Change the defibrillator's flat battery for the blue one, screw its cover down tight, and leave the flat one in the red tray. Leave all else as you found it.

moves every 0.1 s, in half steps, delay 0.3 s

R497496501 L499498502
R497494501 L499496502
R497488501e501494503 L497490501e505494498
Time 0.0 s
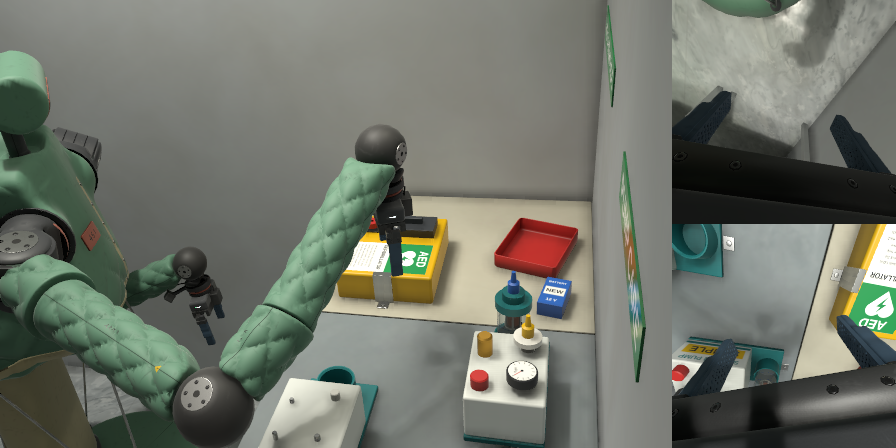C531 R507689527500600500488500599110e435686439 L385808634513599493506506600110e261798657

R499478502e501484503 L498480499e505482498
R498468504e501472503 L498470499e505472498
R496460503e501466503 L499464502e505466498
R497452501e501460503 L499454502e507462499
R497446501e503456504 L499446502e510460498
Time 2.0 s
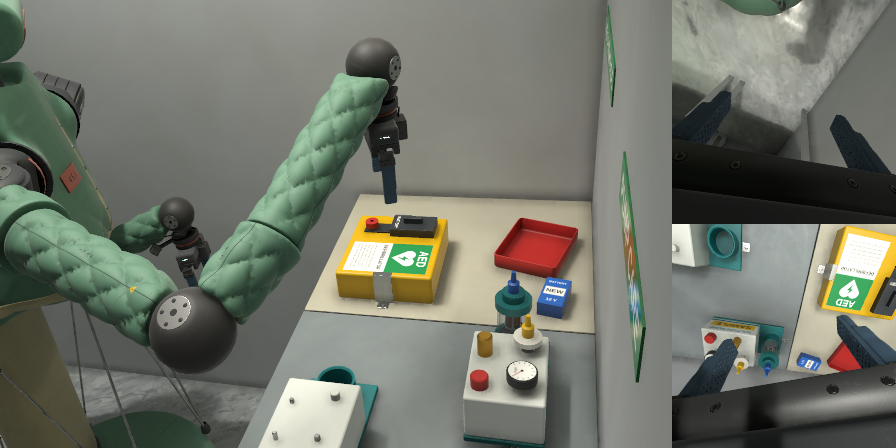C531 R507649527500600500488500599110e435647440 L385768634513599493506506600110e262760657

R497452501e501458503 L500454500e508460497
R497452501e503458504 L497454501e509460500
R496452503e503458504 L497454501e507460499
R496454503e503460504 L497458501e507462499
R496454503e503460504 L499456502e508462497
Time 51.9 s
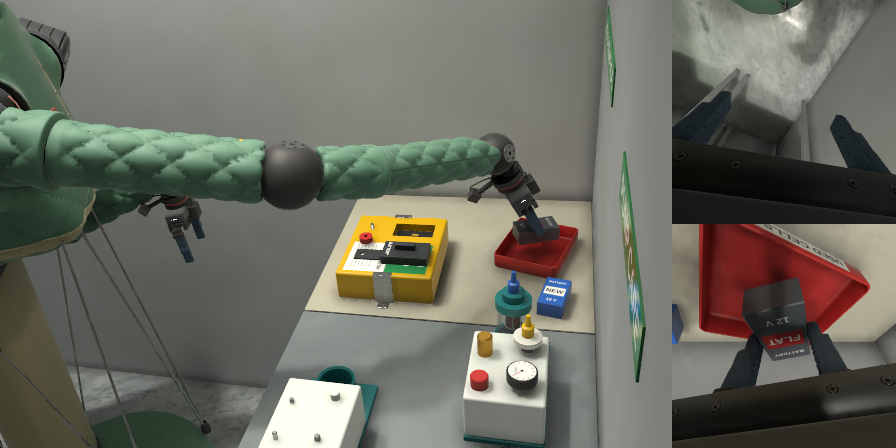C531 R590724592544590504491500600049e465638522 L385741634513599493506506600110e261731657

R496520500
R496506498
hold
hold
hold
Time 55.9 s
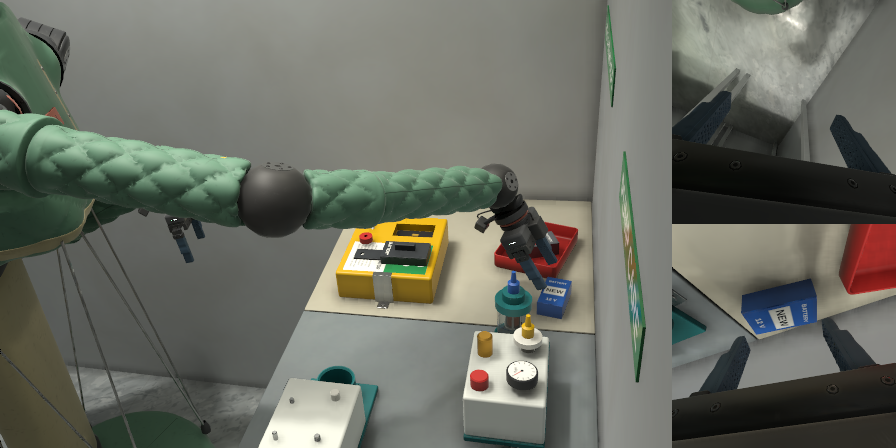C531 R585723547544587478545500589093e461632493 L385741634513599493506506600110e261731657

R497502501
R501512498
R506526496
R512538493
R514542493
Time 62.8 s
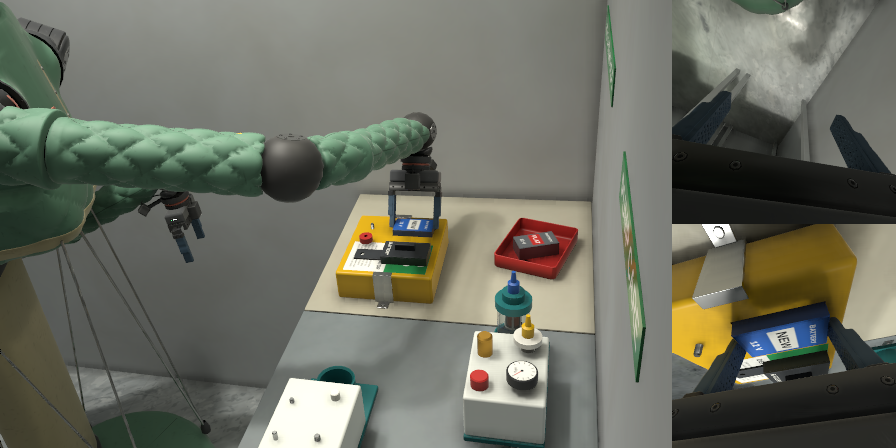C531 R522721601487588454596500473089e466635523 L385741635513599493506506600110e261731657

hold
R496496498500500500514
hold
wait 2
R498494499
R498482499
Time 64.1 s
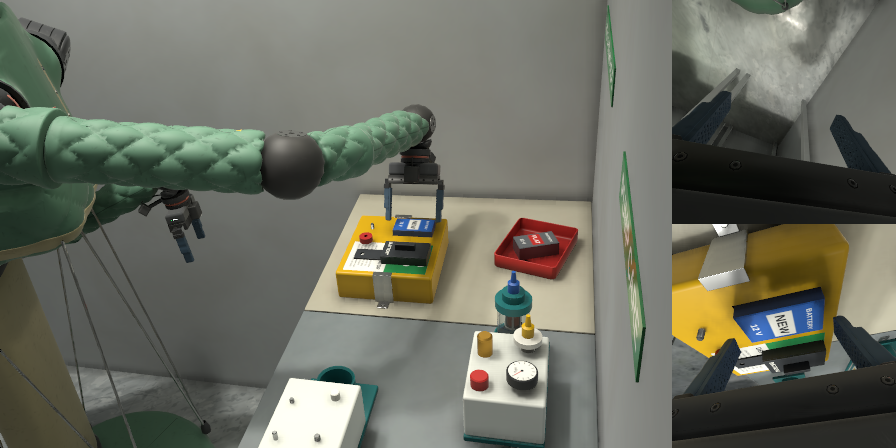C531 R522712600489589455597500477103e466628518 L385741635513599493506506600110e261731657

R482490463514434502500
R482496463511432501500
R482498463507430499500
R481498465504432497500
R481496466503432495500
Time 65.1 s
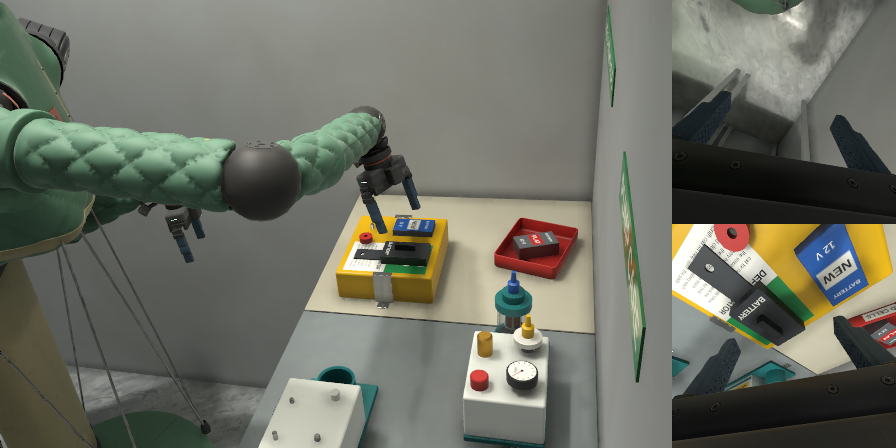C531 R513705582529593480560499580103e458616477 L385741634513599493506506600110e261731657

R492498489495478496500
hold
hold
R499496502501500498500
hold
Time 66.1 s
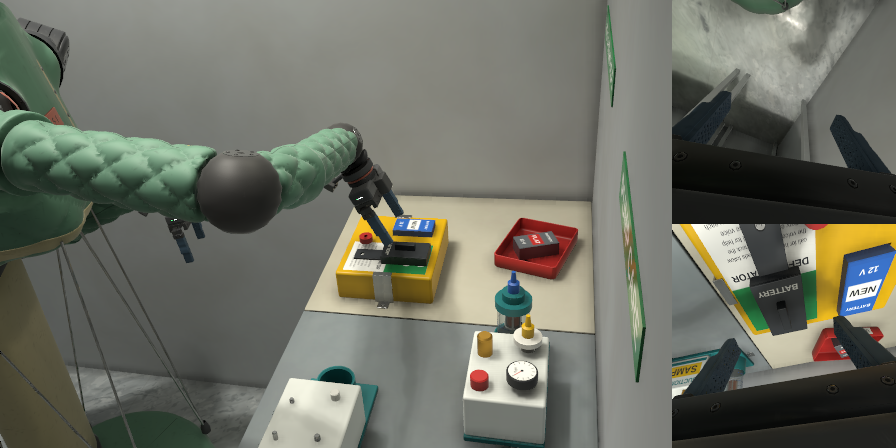C531 R511704576542590489527499596103e454614468 L385741634513599493506506600110e261731657

R519540498500500500471
R510528498
R504512500
hold
R497496501
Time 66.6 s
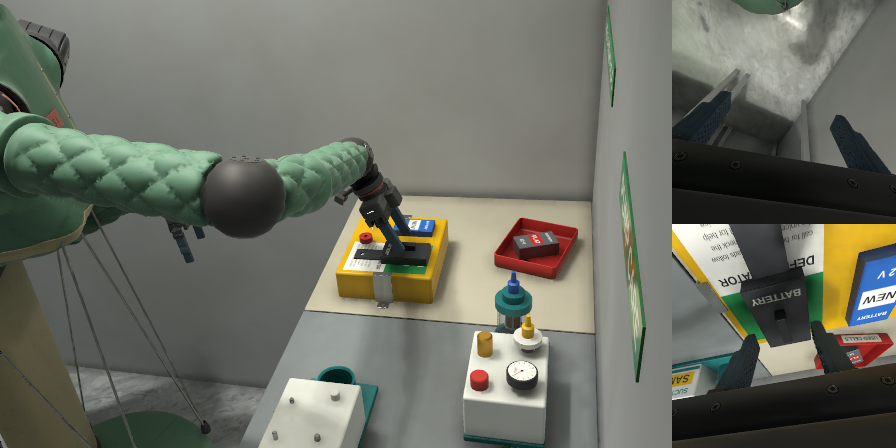C531 R516714575541591488527500596040e455618471 L385741634513599493506506600110e262732657

hold
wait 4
R496496505
hold
hold
hold
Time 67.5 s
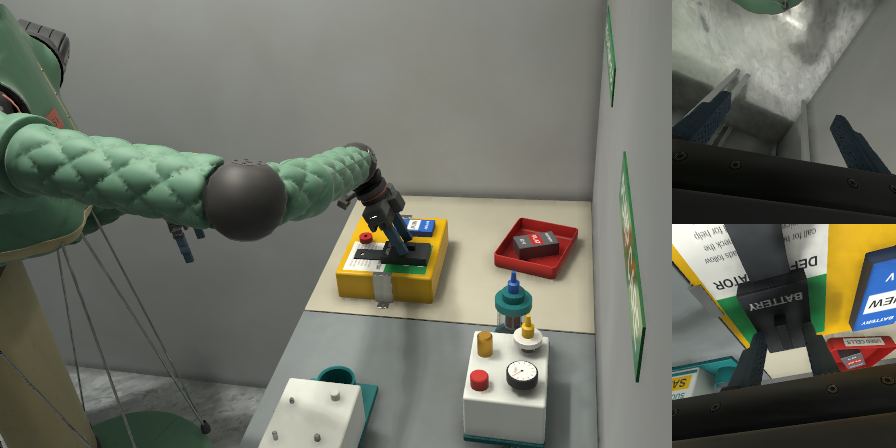C531 R516716575541591488527500596040e455619471 L385741634513599493506506600110e262732657

R497496501498500499460
hold
R498496504
hold
hold
hold
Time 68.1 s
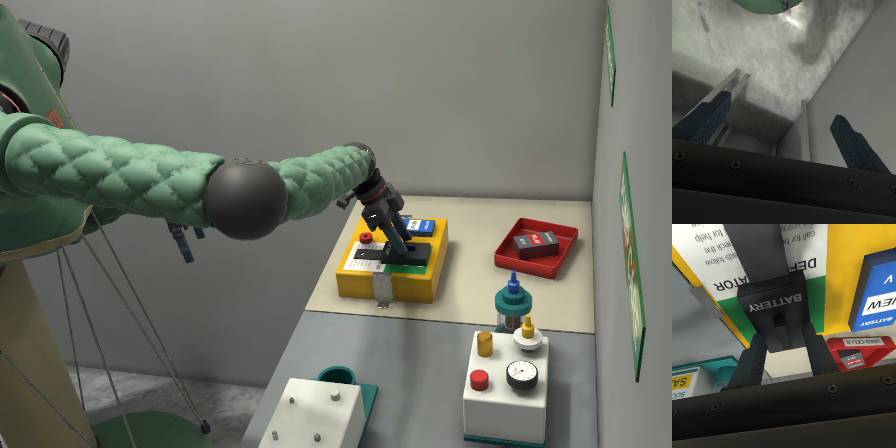C531 R516716575541590488527501596030e455618471 L385741634513599493506506600110e262732657

R497494501
R497484501
R499470506
R504454524
R510446549
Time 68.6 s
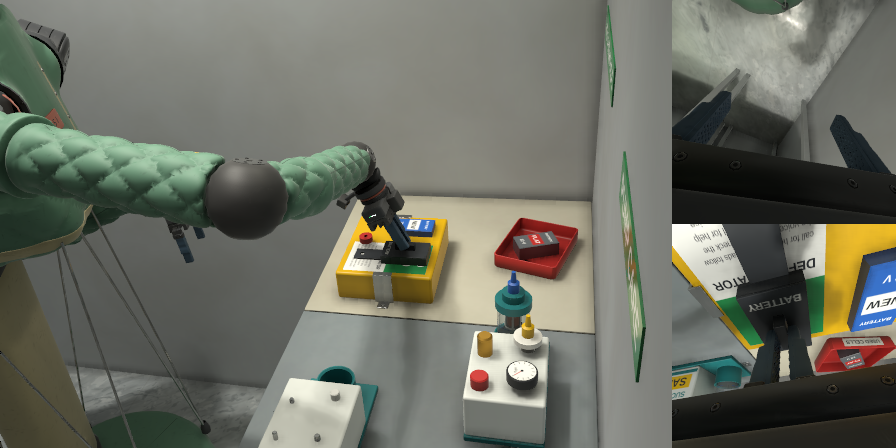C531 R516715575541590488527501596011e455618471 L385741634513599493506506600110e262732657

R518462575
R522484594
R523500597
R519506586
R510514553
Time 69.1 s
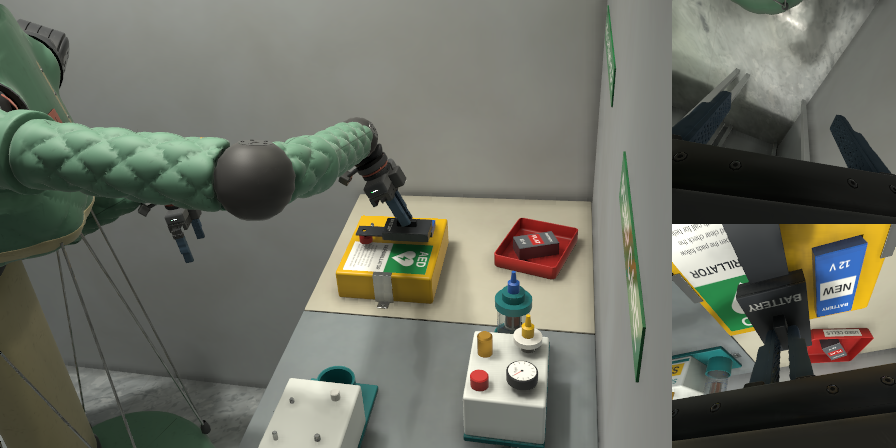C531 R520706589541590488527501596011e460615483 L385741634513599493506506600110e262732657

R502518523
R498512504
R498502499
hold
hold
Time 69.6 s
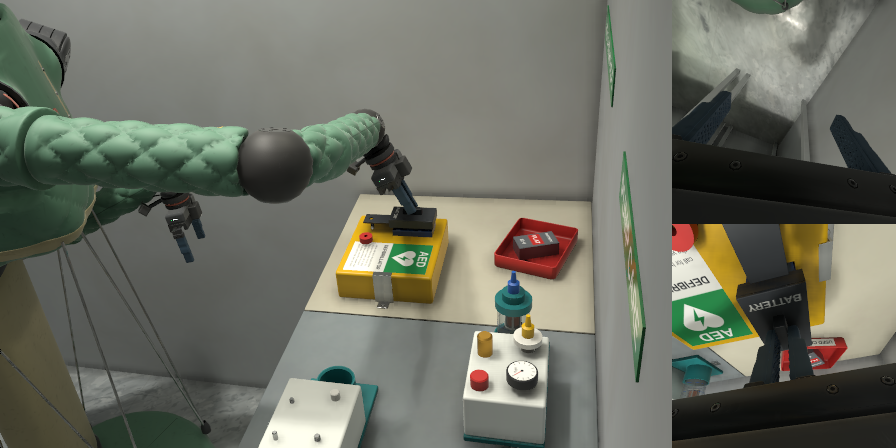C531 R523710602541590488527501596011e464619495 L385741634513599493507506600110e261732657

hold
R497502501502500501500
R498506499
R498508499
R498508499
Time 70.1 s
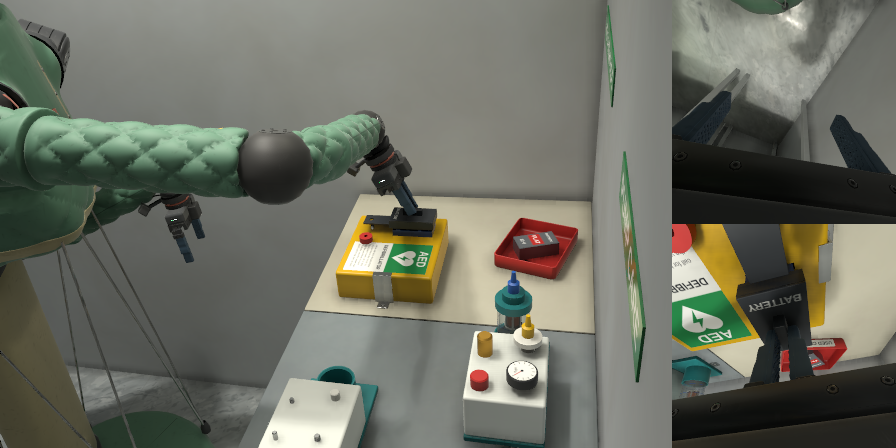C531 R523710602541590488527500596011e464619495 L385741634513599493506506600110e261732657

R497508501
R497508501
R499508502
R500508500
R498508499
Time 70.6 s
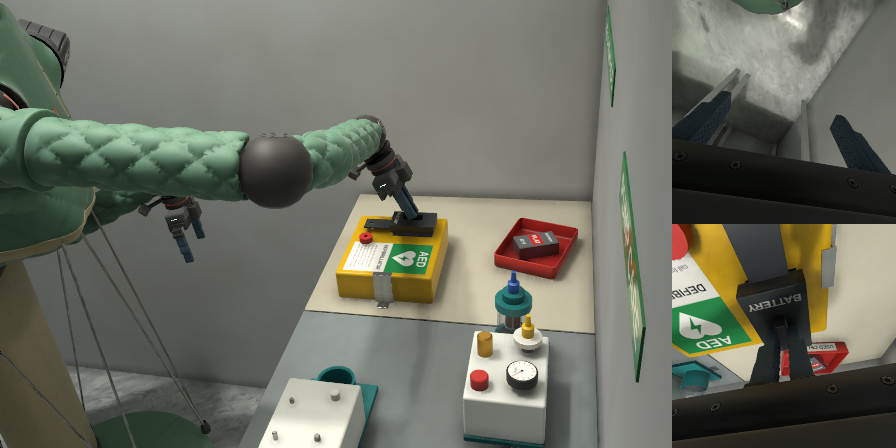C531 R523713602541591489527500596011e464621495 L385741634513599493506506600110e261732657

R498506499
R498504499
R498496499
hold
hold
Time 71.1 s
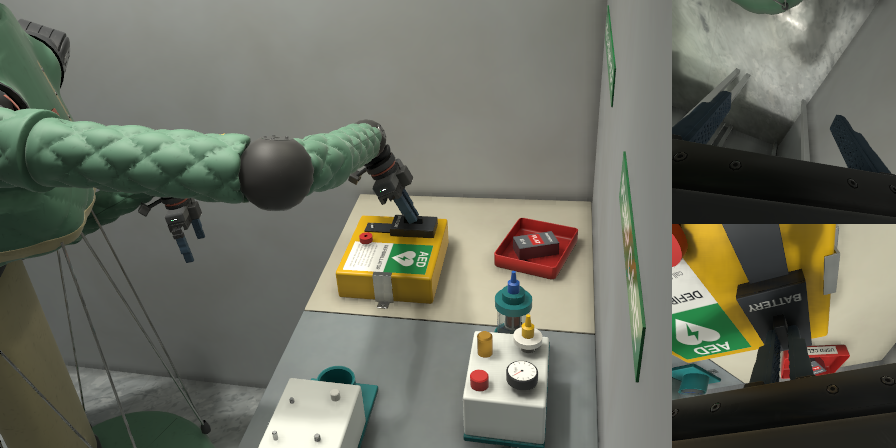C531 R523716602541590488527500596011e464622496 L385741634513599493506506600110e261732657

hold
hold
hold
R497496501500500500535
hold
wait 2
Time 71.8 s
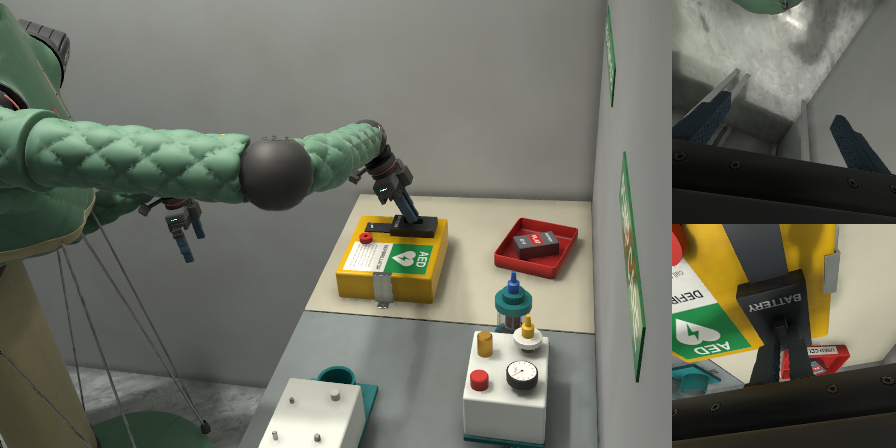C531 R523715602541591489527500596014e464622495 L385741634513599493506506600110e261732657

R498492499
R498476499
R492460498500496504500
R475452497498478519500
R451460492495460533500
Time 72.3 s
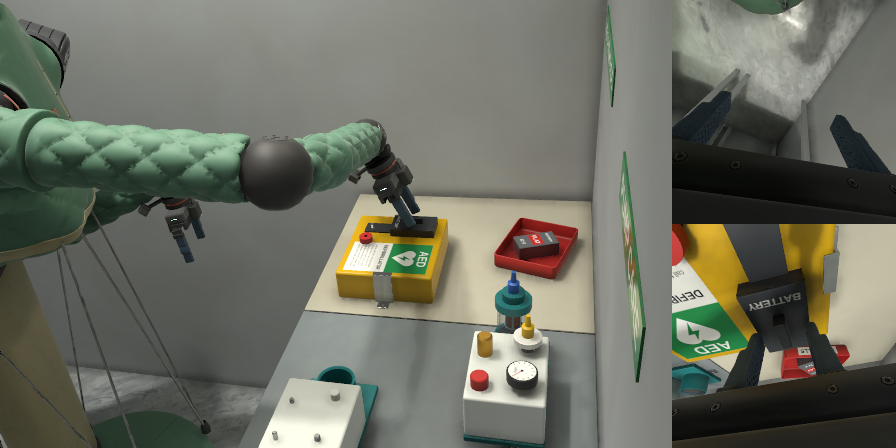C531 R523714601541591488527500596046e464621495 L385741634513599493506506600110e261732657

R424482482495448539500
R406504475498446541500
R399512474501448540500
R413510479504456533500
R436506485504468524500
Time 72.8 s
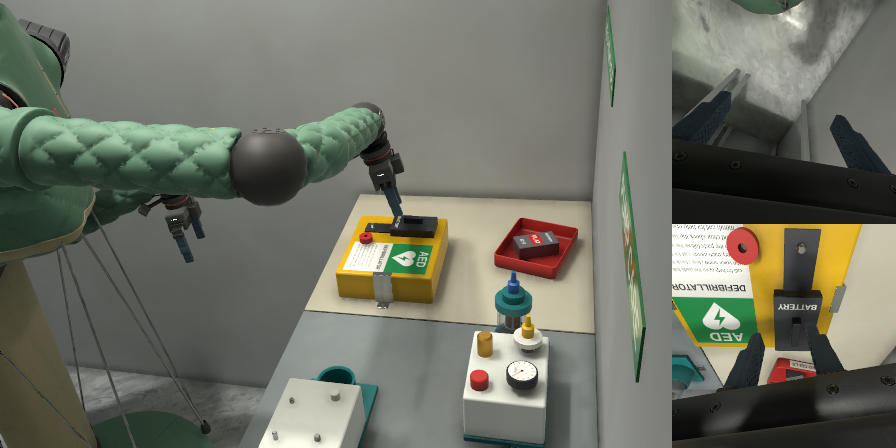C531 R509708598518598496493506600046e461616486 L385741634513599493506506600110e261732657

R461504493502482514500
R479502497
R491500500499498502500
hold
hold
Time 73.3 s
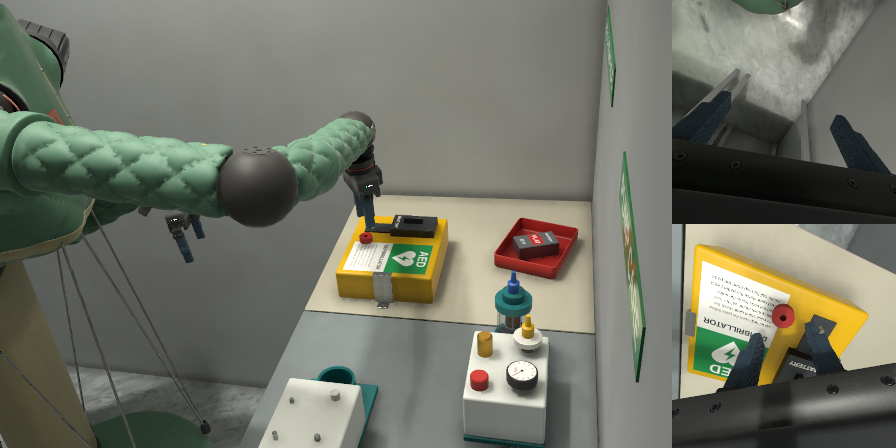C531 R495710595500600500468500595046e459619479 L385741634513599493506506600110e262732657

R497510501 Le504488500
R497524501
R497540501499500502500
R497550501
R499544502
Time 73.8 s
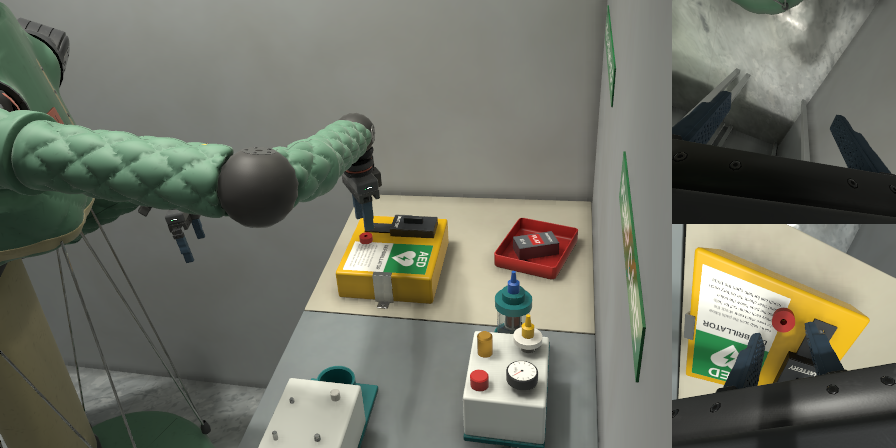C531 R495712595500600500468500595046e459619480 L385741634513599493506506600110e261730657

R497532501
R497514501
hold
hold
R497498501500500500460
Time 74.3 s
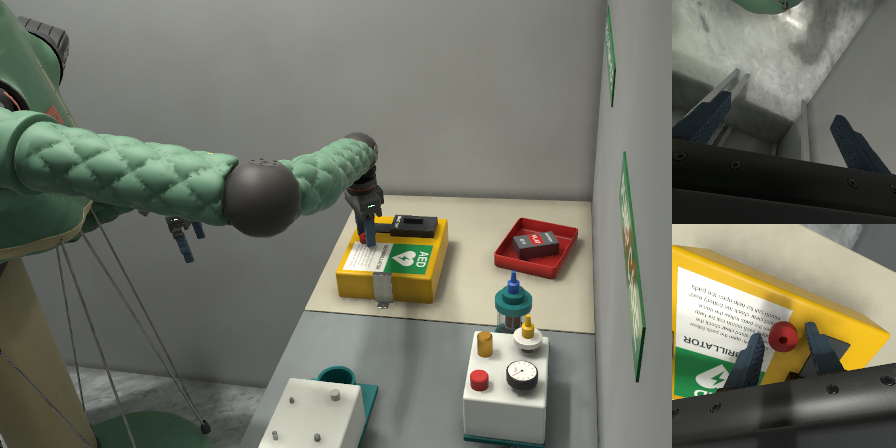C531 R495722595499600500468500595046e459625482 L385741634513599493506506600110e261730657

R498498499500500500460
R498498499500500500460
R497496501500500500460
R497496501500500500490
R497496501501500498490
R497496501501500498490
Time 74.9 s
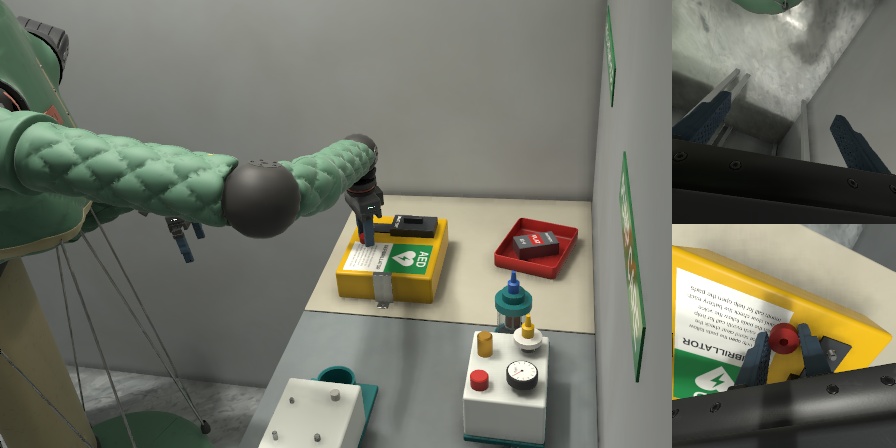C531 R495722594499600500468500595028e459625481 L385741634513599493506506600110e261730657

R497490501
R500480504500496500500
R504464515500474500500
R507456532500452500500
R514466555498442499500
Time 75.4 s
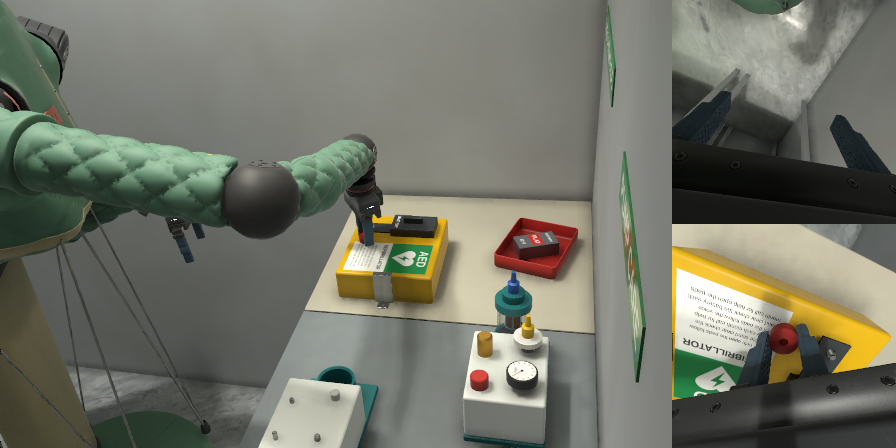C531 R495721594500600500467500595028e459624481 L385741634513599493506506600110e261730657

R517486568498444499500
R514500555500456500500
R509504533501470498500
R501502512
R498498504
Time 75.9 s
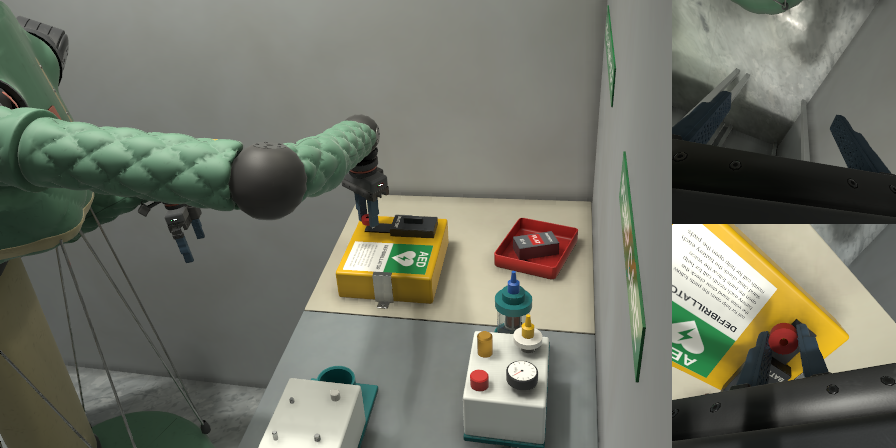C531 R498715606500600500432500573028e463621492 L385741634513599493506506600110e261730657

R498496499500500500500
hold
hold
hold
hold
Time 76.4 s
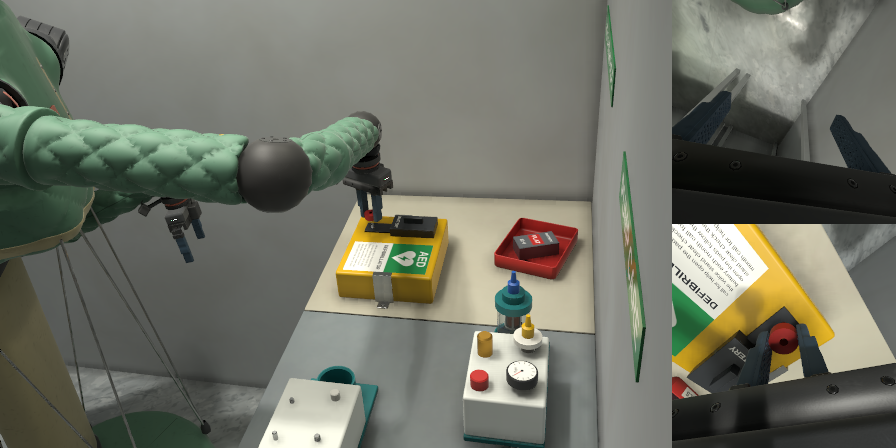C531 R499716608500600500425500567028e463622494 L385741634513599493506506600110e261730657

hold
R496498498
hold
R498498499
hold
hold
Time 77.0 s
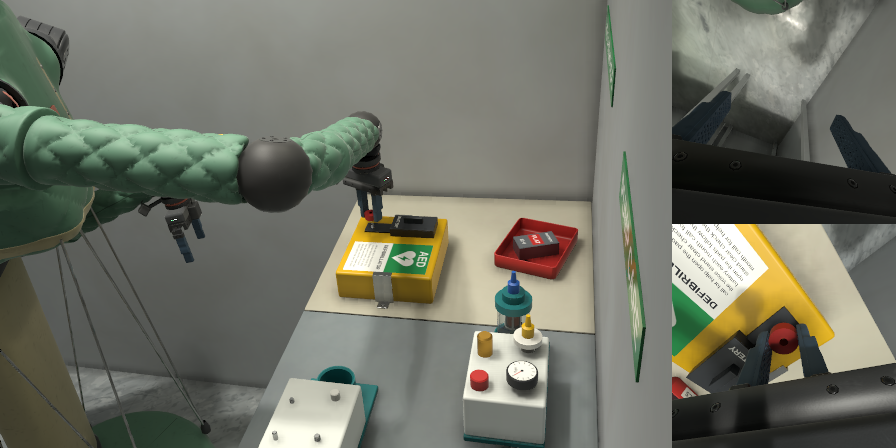C531 R499716608500600500426500567028e463622494 L385741634513599493506506600110e261730657

R497502501
R497508501
R498512499
R500512500
R500510500
R497508501e501504507
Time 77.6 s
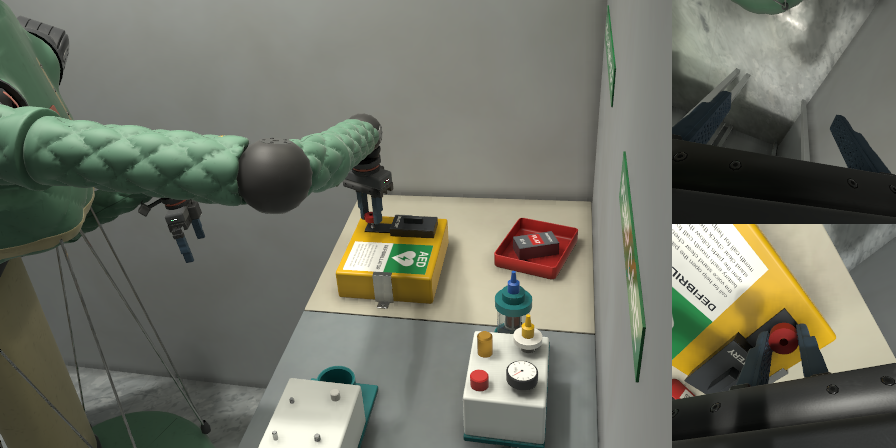C531 R499718608500600500426500567028e463623494 L385741634513599493506506600110e261730657

hold
hold
hold
R498500499500546500500
R498500499500592500500
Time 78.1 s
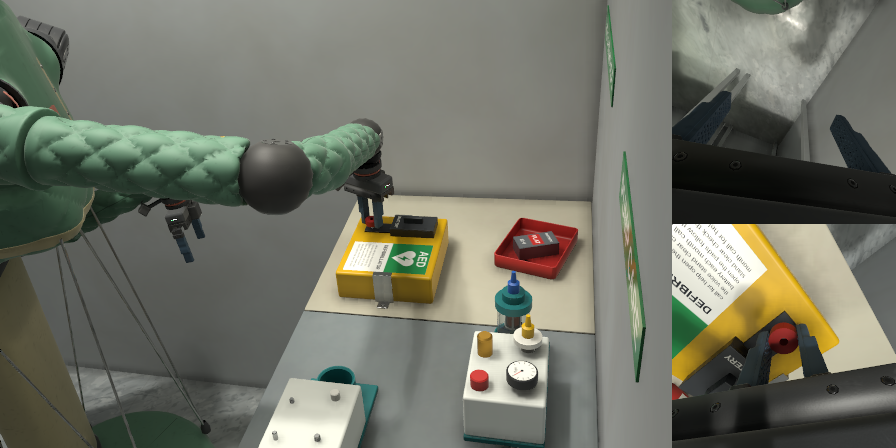C531 R499720608500600500426500567028e463623495 L385741634513599493506506600110e261730657

R498500499500614500500
R498500499500616500500
R497498501501618498500e499514502
R497498501501618498500
R497498501500618500500
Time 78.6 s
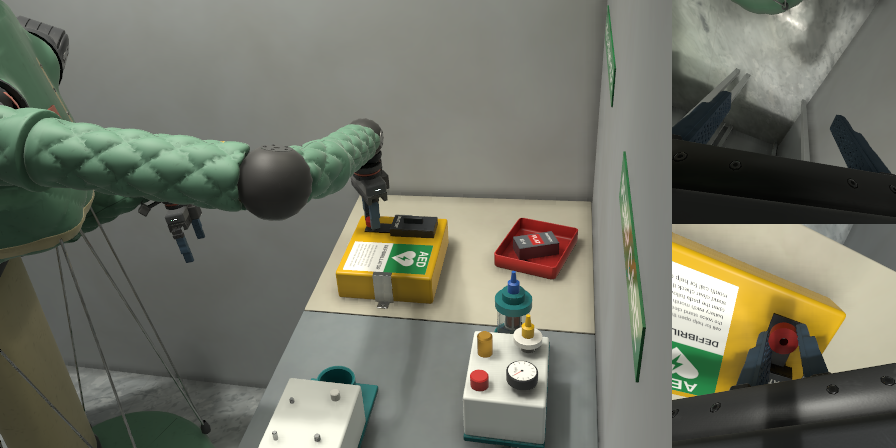C531 R499720608500600500488500599028e462626494 L385741634513599493506506600110e261730657

R497498501500618500500
R497498501501618498500
R497498501500616500500
R499498502500618500500e497520505
R499498502501616498500
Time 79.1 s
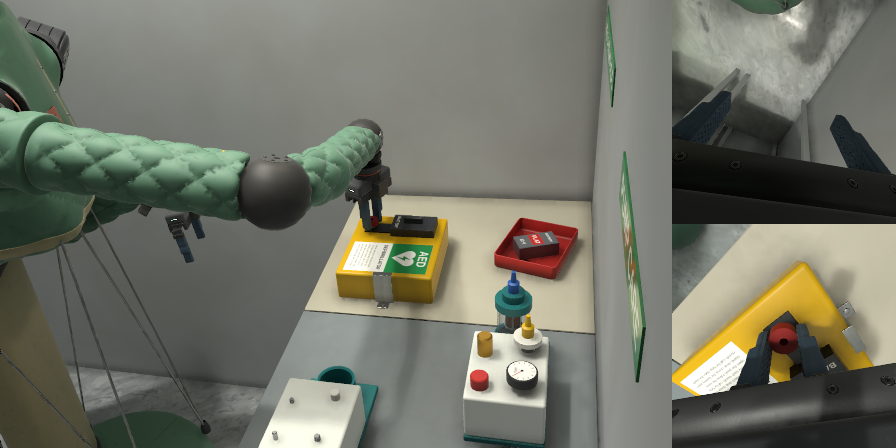C531 R499720608500600500580500560028e462630493 L385741634513599493506506600110e261731657

R499498502501614498500
R499498502500618500500
R499498502500616500500
R501498503501616498500e496520503
R501498503501616498500
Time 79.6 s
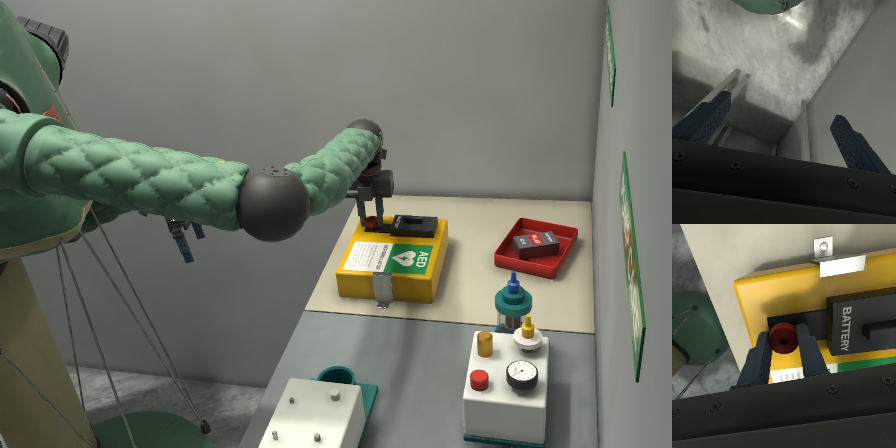C531 R499720608499600500592500461028e460635492 L385741634513599493506506600110e261730657

R501498503500618500500
R501498503500614500500
R502498501498618499500
R502498501498618499500e495526506
R502498501498616499500
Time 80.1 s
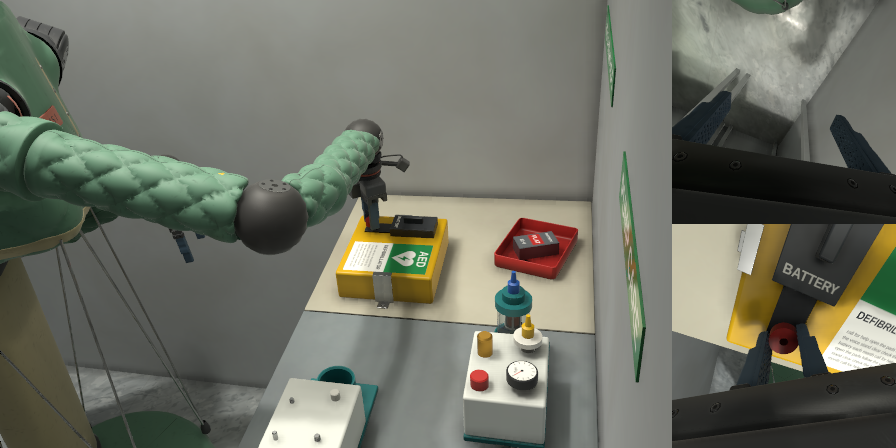C531 R498720608499600500513500401028e459640491 L385741634513599493506506600110e261730657

R502498501498618499500
R500498500500618500500e494526504
R500498500500616500500
R500498500500610500500
R500498500500570500500
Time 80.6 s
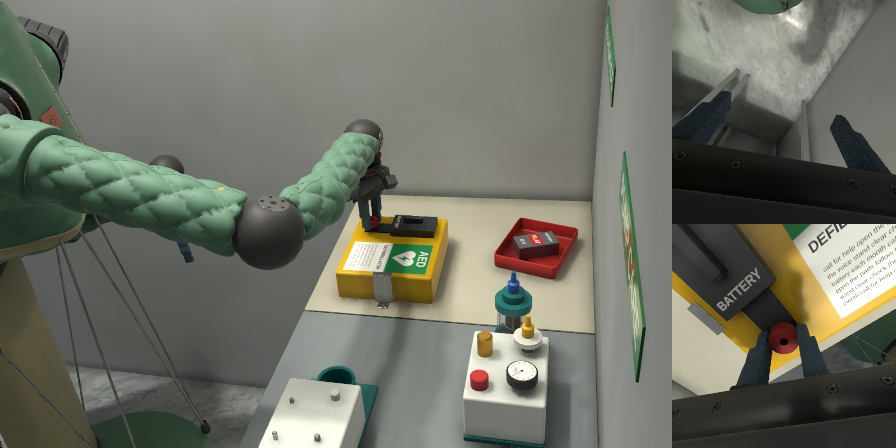C531 R499720608500600501421500439028e457647491 L385741634513599493506506600110e261730657

R500498500500528500500
hold
hold
R500498500500494500510
R500498500500482500500
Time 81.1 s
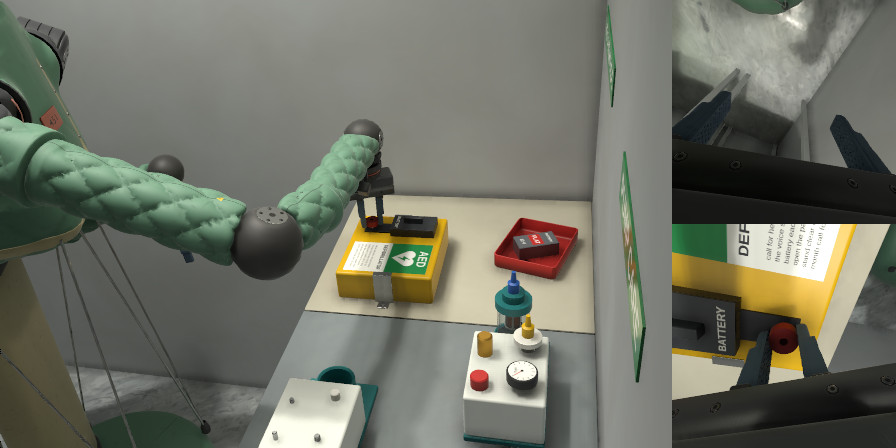C531 R499720608500600501401500487028e456650491 L385741634513599493506506600110e261731657

R500498500500444500500
R498496499500408500500
R498496499500386500500e511470505
R498496499500384500500
R497496501500386500500
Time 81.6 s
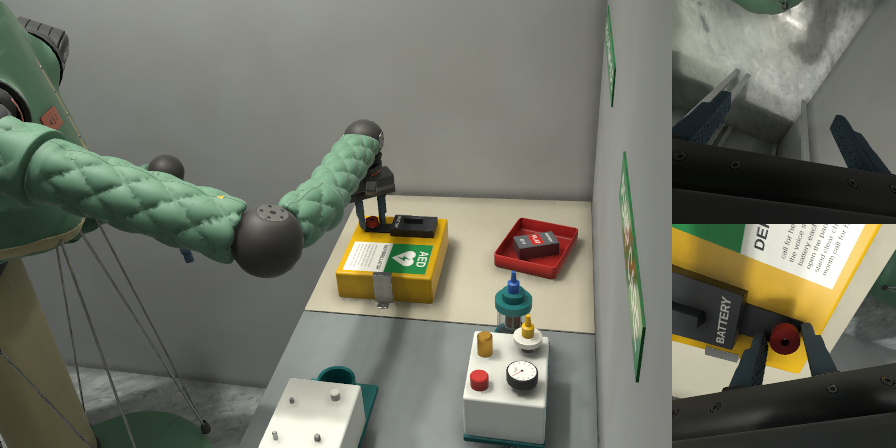C531 R499720608500600500412500453038e457648491 L385741634513599493506506600110e261731657

R496496500500386500500
R498496499500386500500
R498498499500386500500
R498498499500386500500e507478508
R498496499501384498500
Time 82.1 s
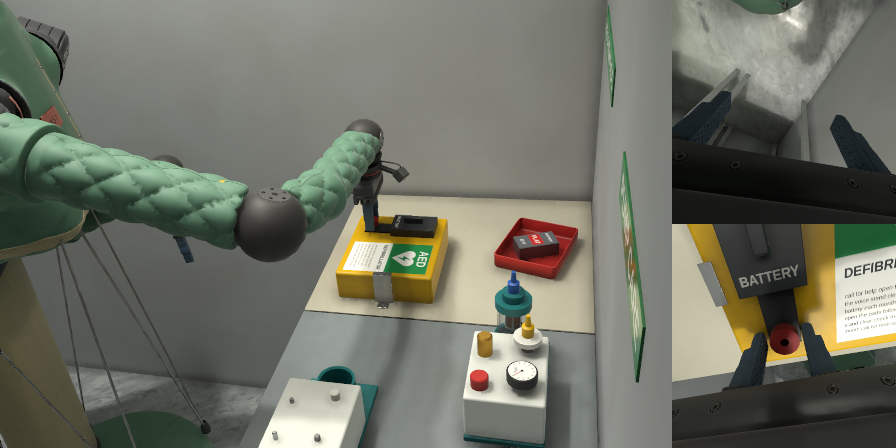C531 R499720608499600500496500400038e459641492 L385741634513599493506506600110e261730657

R499496502501384498500
R497498501500386500500
R499496502500386500500
R498496499500384500500e506482510
R498496499500384500500
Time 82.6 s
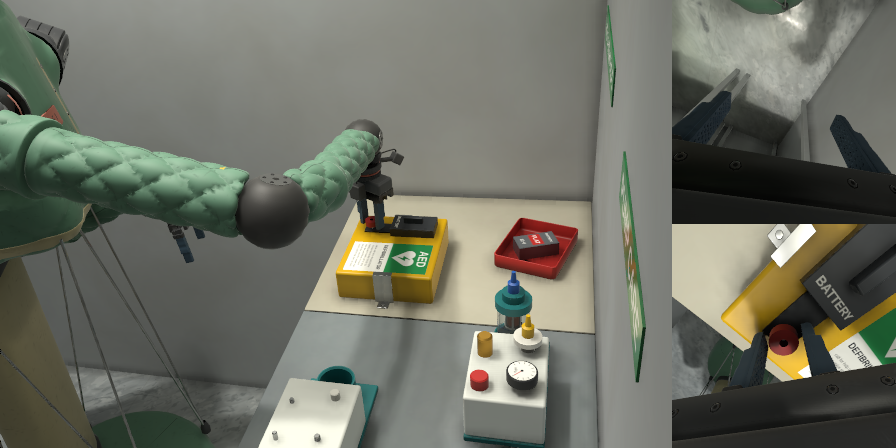C531 R499720608500600500583500444038e460636492 L385741634513599493506506600110e261730657

R498496499500384500500
R497498501500384500500
R497496501500386500500
R497496501500384500500e506480510
R497496501500386500500
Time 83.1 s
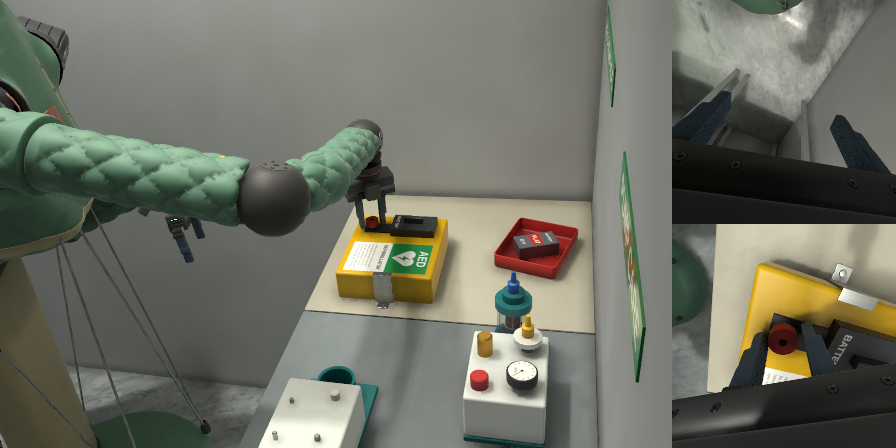C531 R499720608500600500590500543038e461631493 L385741634513599493506506600110e261730657

R497496501500384500500
R497498501500384500500
R500496500500386500500
R498498499500386500500
R498498499500384500500
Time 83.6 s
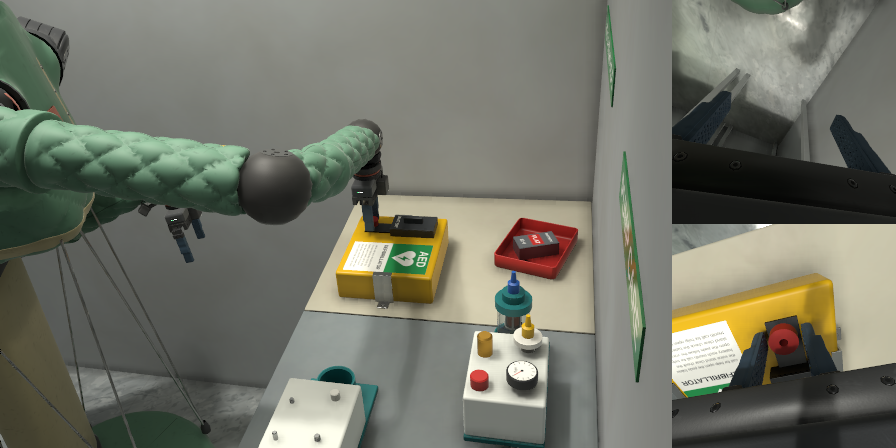C531 R499720608500600500509500600038e462626494 L385741634513599493506506600110e261730657

R497498501500392500500e504490511
R497496501500432500500
R497496501498472499500
hold
hold
